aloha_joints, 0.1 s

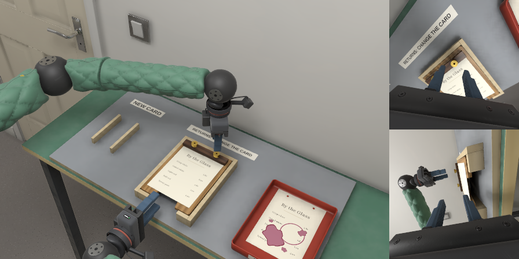R joints 91 48 -112 141 -19 -75 13, 656 -70 94, 94 34 -4, -4 -1 -100, 40. L joints 93 18 -84 74 90 -98 -158, 913 -16 127, 0 0 -100, -56 -83 0, 40. Torso joints 574. Base. Camera 331 -679 1026, 43 57 -69, 80 -60 0
[1.623, 0.315, -1.458, 1.292, 1.576, -1.705, -2.760, 0.36, 1.580, 0.845, -1.949, 2.464, -0.326, -1.301, 0.233, 0.37, 0.574, 0.000, 0.000, 0.000]

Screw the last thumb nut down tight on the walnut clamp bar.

[1.637, 0.310, -1.446, 1.282, 1.584, -1.725, -2.763, 0.36, 1.580, 0.845, -1.949, 2.463, -0.326, -1.300, 0.233, 0.37, 0.574, 0.000, 0.000, 0.000]
